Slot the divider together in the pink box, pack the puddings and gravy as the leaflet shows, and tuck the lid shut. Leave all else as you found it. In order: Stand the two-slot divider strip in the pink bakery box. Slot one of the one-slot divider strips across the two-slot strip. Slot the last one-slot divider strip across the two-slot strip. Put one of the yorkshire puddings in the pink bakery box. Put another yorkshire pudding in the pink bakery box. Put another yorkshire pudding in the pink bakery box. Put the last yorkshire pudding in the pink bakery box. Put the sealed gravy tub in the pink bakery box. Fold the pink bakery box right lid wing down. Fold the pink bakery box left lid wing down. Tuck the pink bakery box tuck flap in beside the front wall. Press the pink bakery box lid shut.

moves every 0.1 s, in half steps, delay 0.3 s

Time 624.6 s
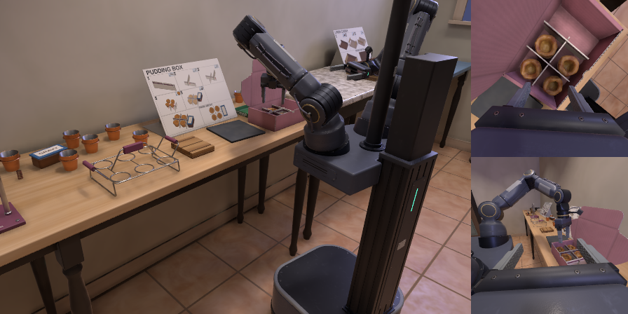C526 R623588651408507461460489591110e690521631 L548622644506598517596499472075e516538566

L407502463503520497500
L402500470503520497500
L401498480504522499500
L399496488504522499500e474538477
L400494497504520499500e474544489
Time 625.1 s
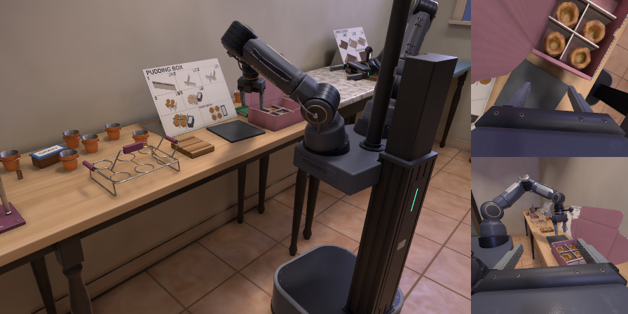C526 R623588651408507461460489591110e690521631 L524623632511598518589499454075e506541548

L394494501504520499500
L408494504503520499500
L430494502502516501500
L460496502502510501500
L481498500
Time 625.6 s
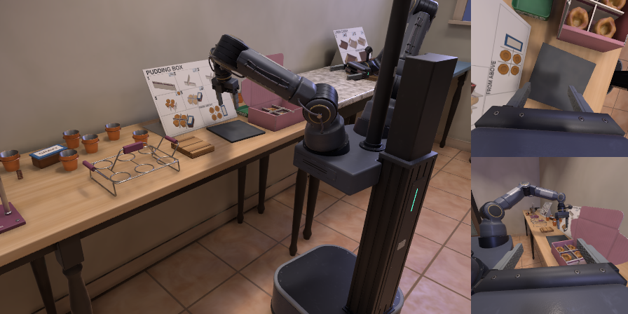C526 R622588651408507461460489591110e690521631 L497623630516597519579499438075e500551542

hold
hold
hold
hold
hold
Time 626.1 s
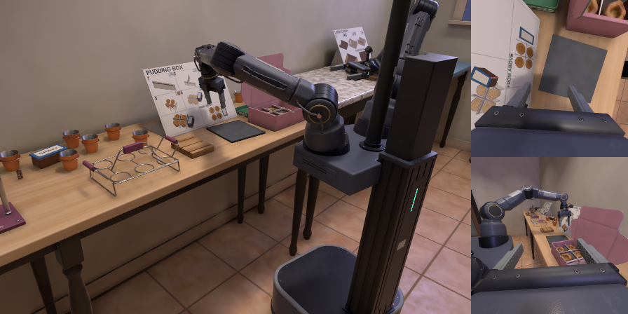C526 R622588651408507461460489591110e690521631 L487622631518597519573500432075e498556545

L503496499
hold
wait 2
B500502500
B500507501
B501514502
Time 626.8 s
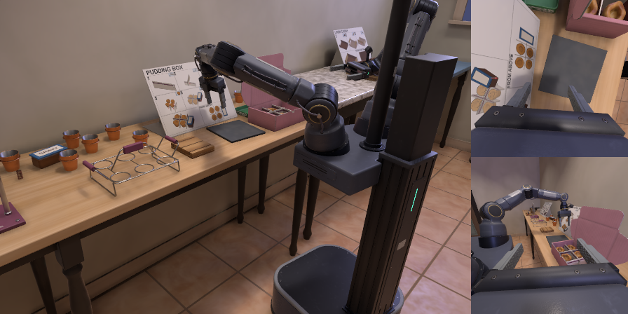C526 R622588651408507461460489591110e690521631 L487622631518597519573500432075e498555545

L497500497 B502522504
B502529505
L499500497 B502537506
B502543506
B503549507
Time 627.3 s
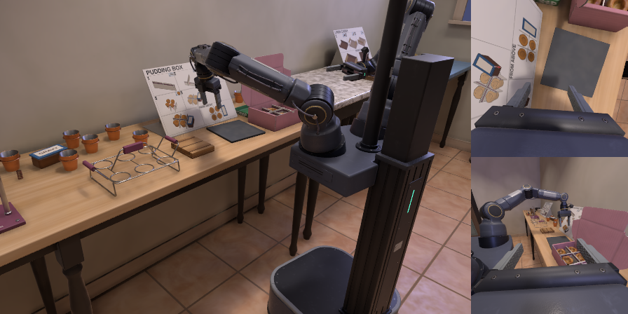C526 R616589648409507460459489591110e685521628 L481622626517597519574500433075e494555541

B503555509
B504561510
B504565510
B504569511
B503571511
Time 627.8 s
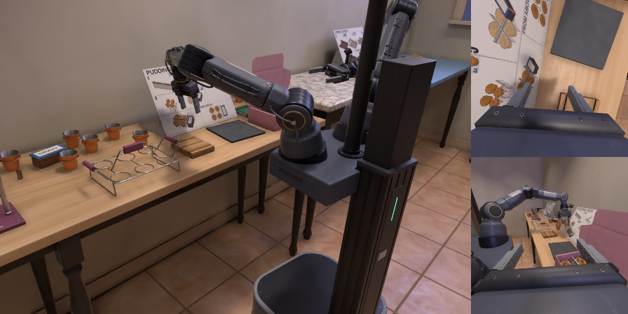C526 R592589635410507457457489590110e663521618 L457622609517597519576500435075e474555526

B504573511
B504576512
B504574512
B504574512
B504573511
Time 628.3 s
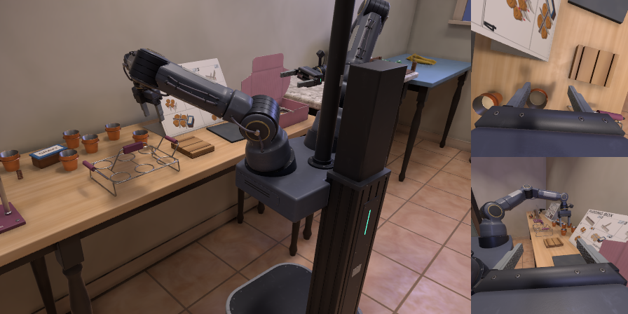C526 R558588614412507454453489588110e630521600 L424622583516597520578500438075e445555501

B504572511
B504570511
B503566511
B503563510
B503557509
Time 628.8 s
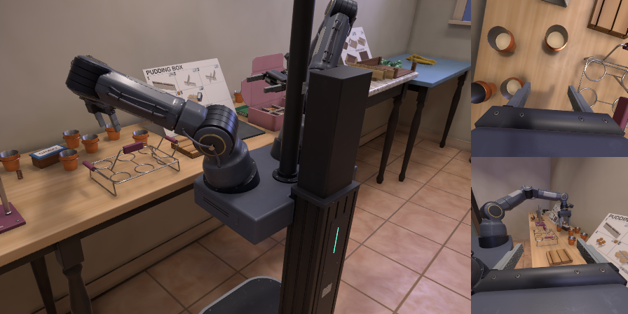C526 R522588591414507450450489586110e595521580 L390622554516597521581500441075e414555473

B503551508
B503545507
B503539506
B502531505
B501525504
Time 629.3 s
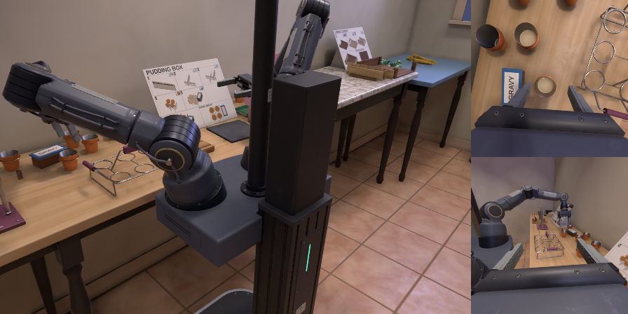C526 R495588571415507447447489584110e567521562 L364622531515597521583500444075e390555449

B501517503
B501509501
hold
hold
hold
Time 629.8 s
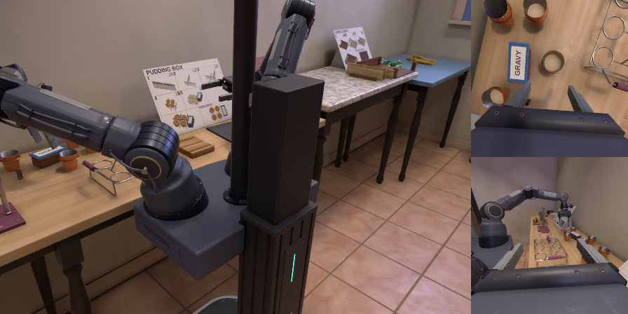C526 R483588562416507446446489583110e554521553 L353622519515597522584500445075e379555437

hold
hold
L465496516
L429494536
L411494547
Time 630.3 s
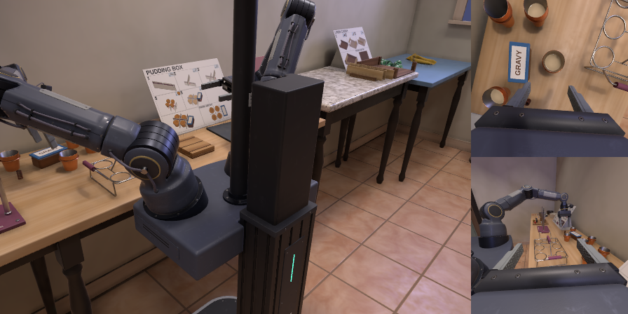C526 R483588562416507446446489583110e553521553 L353622520514597522584500445075e378555437

L417498542
L445518534
L475536524
L492530512
hold
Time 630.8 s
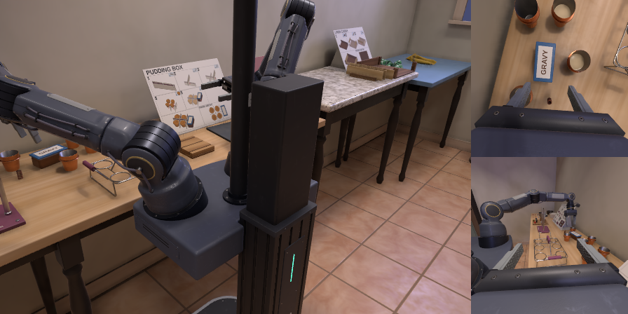C526 R483589563416507446446489583110e553521553 L335621529515596522584499445075e376564454

hold
hold
L505522504
L508542509
L509550511
L508540509
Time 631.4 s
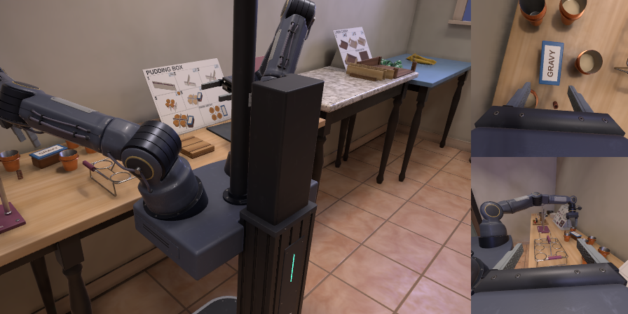C526 R483588562416507446446489583110e553521553 L333626531515597521584500445075e376568460

L507534504
L505530504e497522503
L504520501e497518501
L502506501
hold
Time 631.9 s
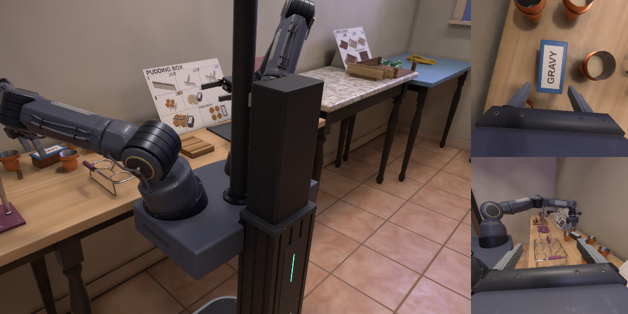C526 R483588562416507446446489583110e553521553 L335637534514597521584500445075e376573461

L503498499500502500495
L503498499
L503498499500500500495
L503498499500498500495
L501498498
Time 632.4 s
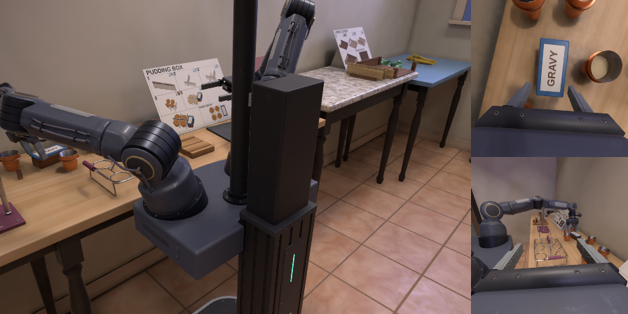C526 R483588562416507446446489583110e553521553 L335639534515597521583500445075e375575461

L501498498502500501495
L501498498502502501495
hold
L503498499500500500495
hold
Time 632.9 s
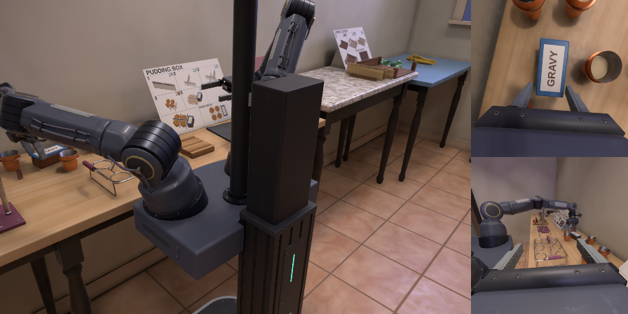C526 R483588562416507446446489583110e553521553 L335639535514597522583500445065e375575461

L503498499500500500495
hold
L501498498500500500495
hold
L501498498500500500504
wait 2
L503476499
L503452499
L503432497
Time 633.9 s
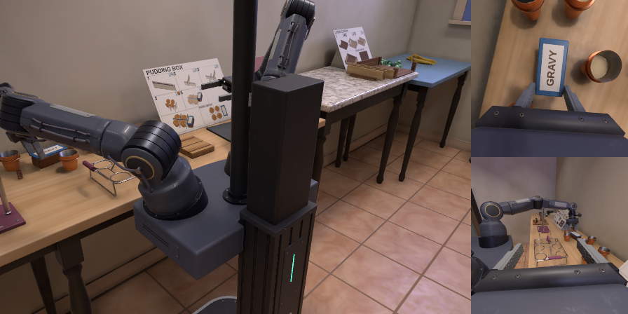C526 R483588562416507446446489583110e553521553 L335639534515597522583500444057e375575460

L506426494
L515424492500498500500
L525428494500494500500
L543440497500488500500e506460470
L562454503500480500500
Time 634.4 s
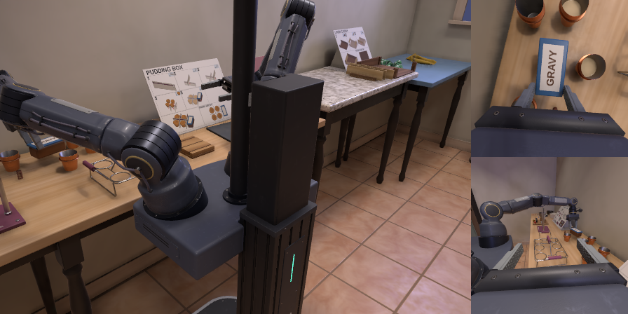C526 R483588562416507446446489583110e553521553 L335628534514597522583500445056e376569460

L584468508501472498500
L597478511501468498500
L605482513501466498500
L605484513500466500500
L609484515501464498500e528448490
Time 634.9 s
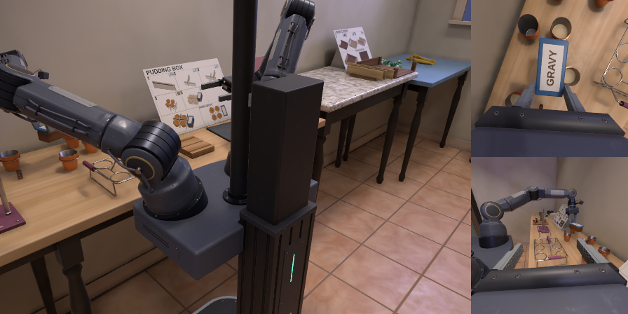C526 R483588562416507446446489583110e553521553 L348614535510597523590500457056e379556452

L609484515501464498500e530452499
L603482513501464498500e533454509
L605482513500464500500e537454514
L607482514500464500500
L605484513501464498500
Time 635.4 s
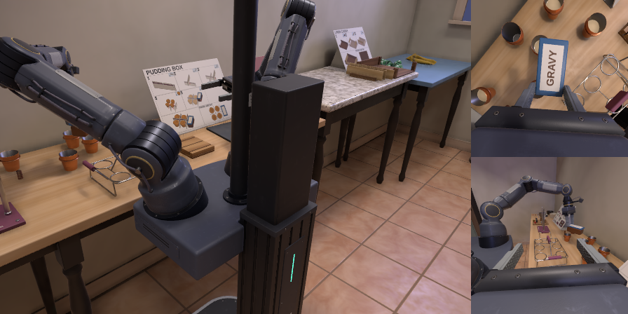C526 R483588562416507446446489583110e553521553 L376611539503597526599500488056e386541447

L608484512501464498500
L604484511500464500500
L606482511500464500500
L605484513500464500500
L606484511501464498500e541482549
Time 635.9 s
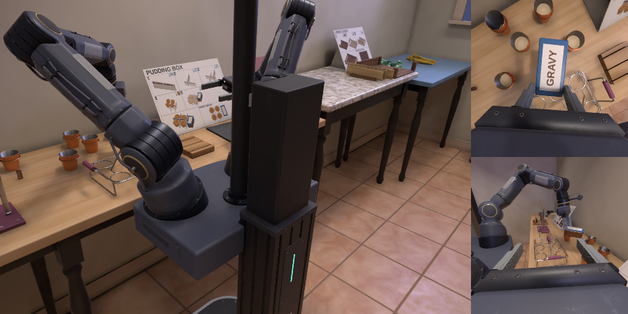C526 R483588563416507446446489583110e553521553 L403607543495597525598500521056e397530453

L606484511503464499500e542486552
L604484511502464501500e548488553
L602484510502466501500
L584486508501472498500
L561490505501478498500
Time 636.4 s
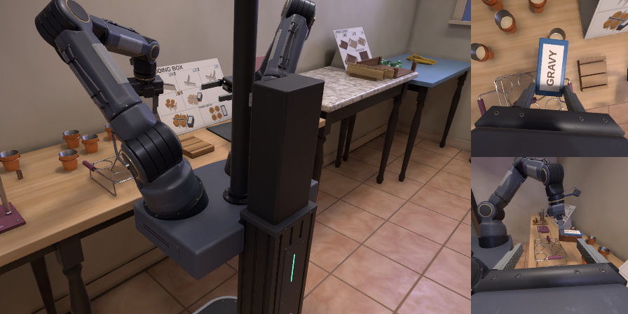C526 R483588563416507446446489583110e553521553 L431603546487597522586500551056e409523465

L531494502
L511496497502496501500
hold
hold
hold
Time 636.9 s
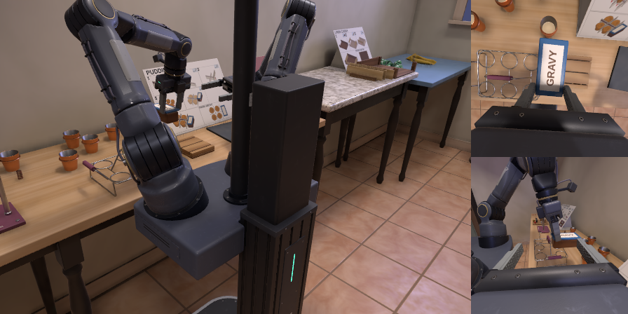C526 R484589563416507446446489583110e553521553 L450601549483597518573500569056e419521475

L501498498
B500499500
B499495500
B498488500
B497481500
L503496499499500502500 B496474500
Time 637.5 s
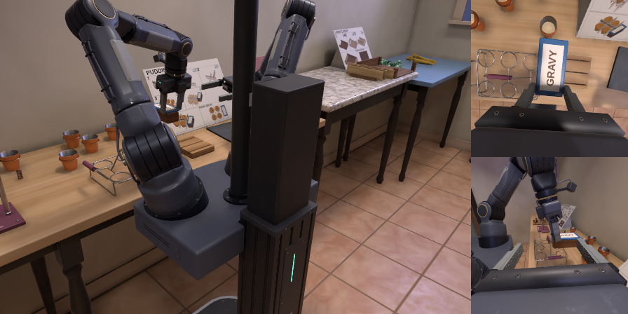C526 R484588563416507446446489583110e553521553 L450601549482597519572500569056e420521475

B495469500
L501498498 B494462500
B493457500
B492452500
B491447500
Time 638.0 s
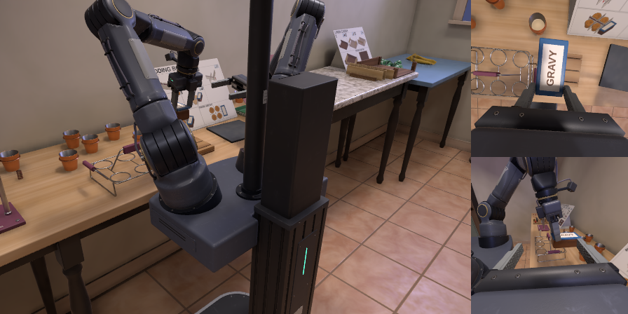C526 R494588570416507446446489583110e562521559 L460601556482597518572500569056e429521481

B491442499
B490438499
B490433500
B489433500
B489429500
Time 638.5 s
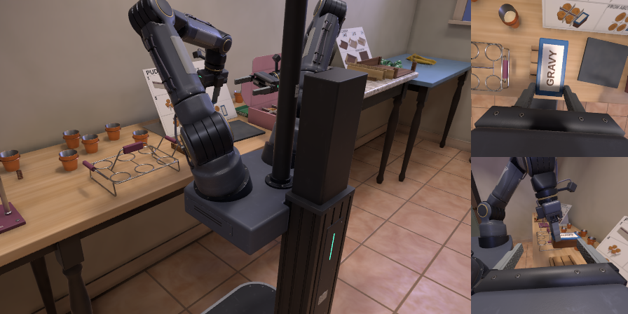C526 R516588585416507446446489583110e583521574 L483601572482597518572500569056e450521496

B488427500
B488426500
B488424499
B488426499
B488423500
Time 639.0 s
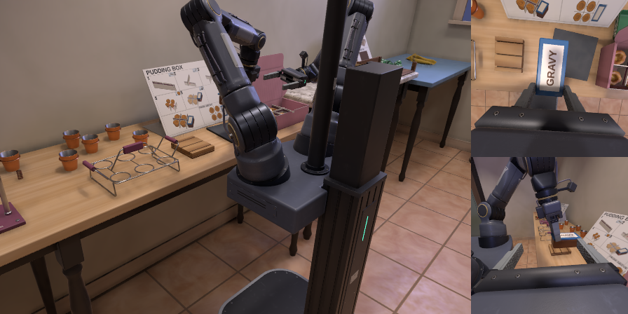C526 R547589607416507446446489583110e614521595 L513601593482597518572500569056e480521517

B488426500
B488426500
B489431500
B489432500
B490436499
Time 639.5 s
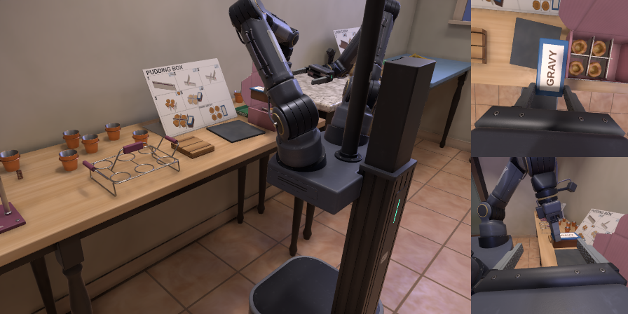C526 R580589629416507446446489583110e647521617 L546601616482597518572500569056e513521540

B490439499
B491443500
B492449500
B493453500
B493459500
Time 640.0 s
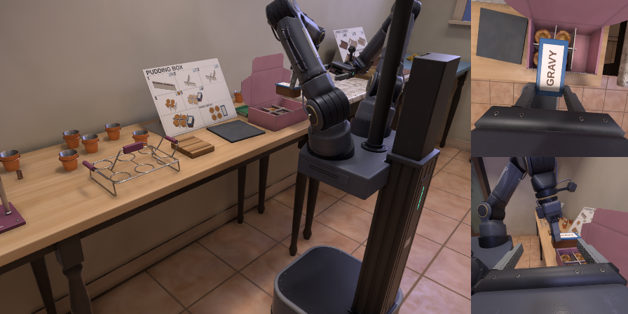C526 R609589649416507447446489583110e676521637 L575601635482597518573501569056e542521560

B494462500
B495469500
B496476500
B497483500
B498489500
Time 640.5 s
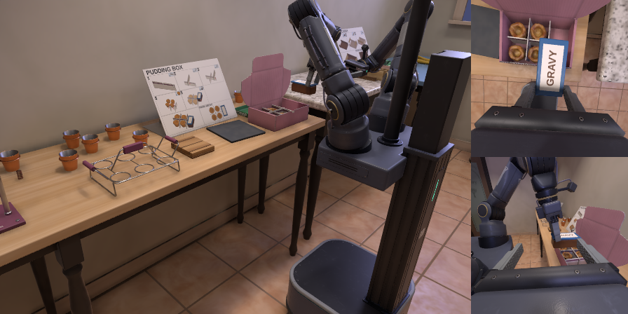C526 R628589662416507447446489583110e696521651 L594601648482597518573500569056e562521573

hold
hold
hold
hold
hold
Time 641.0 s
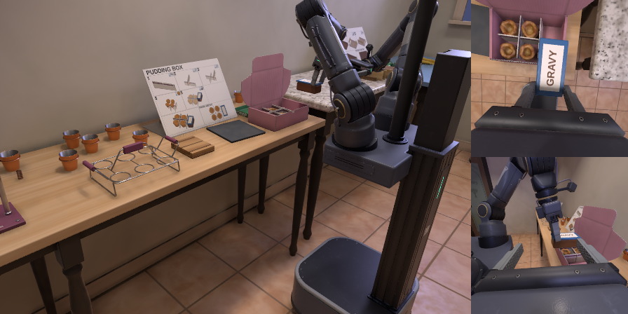C526 R633589665416507447446489583110e703521655 L599601652482597518573500569056e569521578

hold
hold
hold
L473516519
L447534540
L435546550
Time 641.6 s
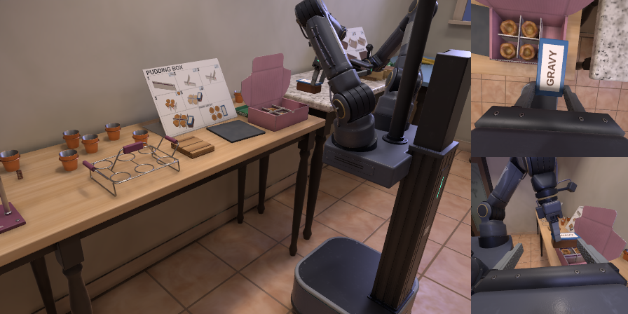C526 R633589665416507447446489583110e703521656 L599601652482597518573500569056e569521578

L438546549
L446546541
L460542533
L477526520
Le492512506
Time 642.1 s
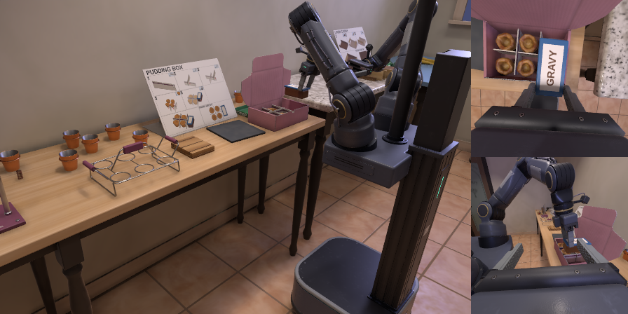C526 R633589665416507447446489583110e703521656 L586611663482597518573501569056e565527584

L499498497502498501500
hold
L501498498502500501500
hold
L501498498499500497500
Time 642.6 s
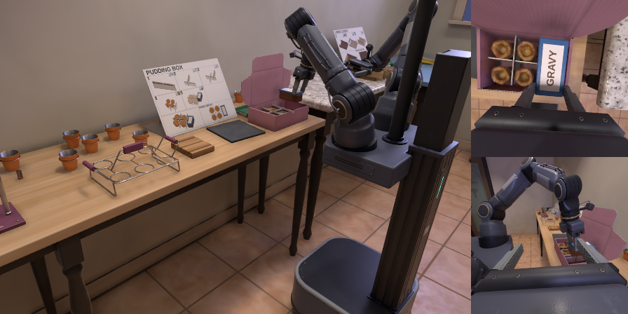C526 R633589665416507447446489583110e703521655 L582616666482597518572500569056e562532588

L496514505491500489500
L492532510483500482500
L492542510484500484500
L496540505492500493500
L498540499
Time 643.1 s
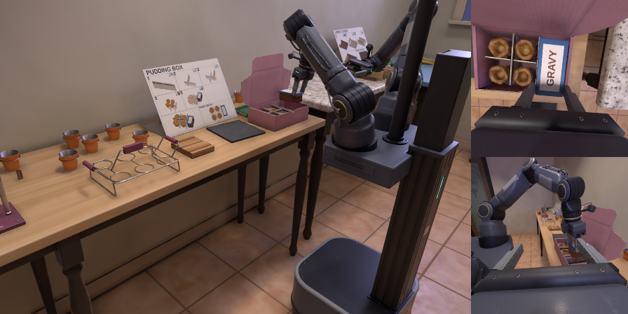C526 R633588665416507447446489583110e703521655 L581618667487598514572499569056e561534589

L499538497500500500500
L499536497
L501528498
L501522496
L501518496
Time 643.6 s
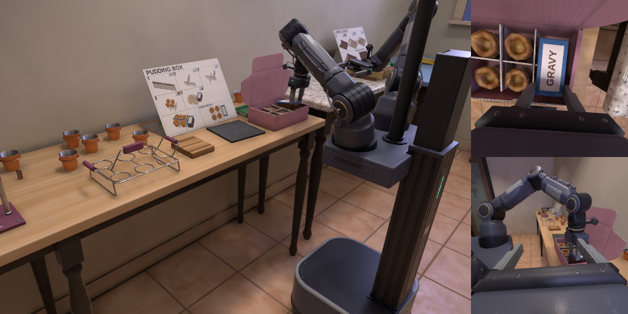C526 R633589665416507447446489583110e703521655 L580629669493599508572500569056e559542596

L499510497
hold
hold
hold
hold
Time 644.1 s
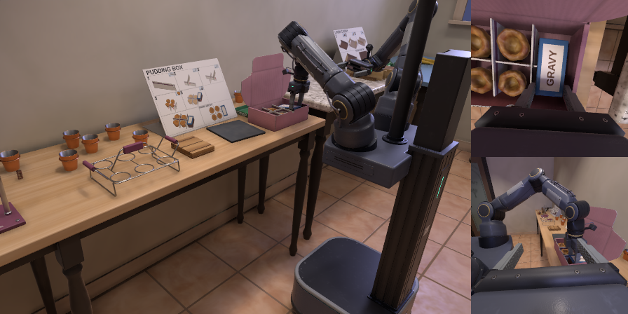C526 R633589665416507447446489583110e703521655 L580635669493599508572500569057e559544597

hold
L499498496
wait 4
L499500497500500500510
L499500497500500500505
hold
hold
hold
